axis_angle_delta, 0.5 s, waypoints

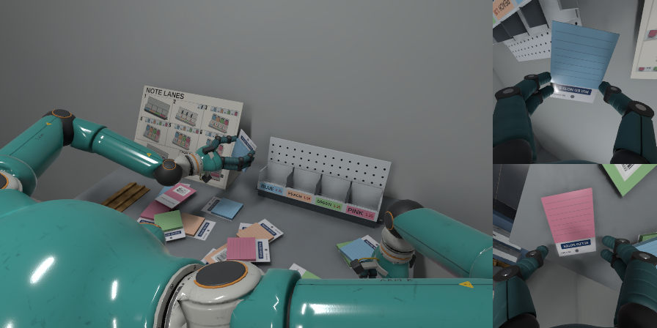R 368 -430 48, 1 1 -100, 82 57 1, 81, tips 0 -50 145, 12 48 147, -12 48 147. L 601 15 202, 88 -48 -3, 47 85 23, 69, tips 0 45 145, 12 -42 147, -12 -41 147. Base. Camera -161 -363 690, 76 36 -54, 43 -90 -1

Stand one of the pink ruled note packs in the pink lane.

right position: 0.0 0.0 0.1; rotation: 0.41 -0.91 -0.04 0.1; gripper: 8.2; thumb: 0.0 0.0 0.0; index: 0.0 0.0 0.0; middle: 0.0 0.0 0.0
left position: 7.8 -7.4 -1.2; rotation: -0.61 0.26 0.75 34.8; gripper: 5.4; thumb: 0.0 -1.2 -0.1; index: 0.0 1.0 -0.1; middle: 0.0 1.0 -0.1
base: 0.0 0.0 0.0
